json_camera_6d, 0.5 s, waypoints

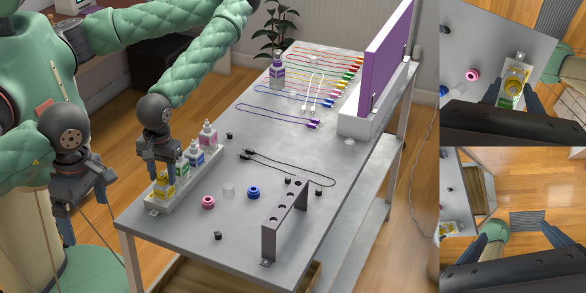R -258 137 1057, 4 82 58, -32 56 -76, 110. L -152 83 1463, 4 81 58, -92 -20 35, 46. Base. Camera 998, -4 -82 -58
{"right": {"position": [-0.258, 0.137, 1.057], "rotation": [0.945, 0.155, -0.287, -0.324, 0.558, -0.764], "gripper": 0.110}, "left": {"position": [-0.152, 0.083, 1.463], "rotation": [-0.399, 0.545, -0.737, -0.916, -0.199, 0.349], "gripper": 0.046}, "base": [0.000, 0.000, 0.000]}

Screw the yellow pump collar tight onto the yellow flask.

{"right": {"position": [-0.258, 0.137, 1.057], "rotation": [0.945, 0.155, -0.287, -0.324, 0.557, -0.765], "gripper": 0.110}, "left": {"position": [-0.153, 0.082, 1.462], "rotation": [0.586, 0.446, -0.677, -0.809, 0.373, -0.454], "gripper": 0.046}, "base": [0.000, 0.000, 0.000]}
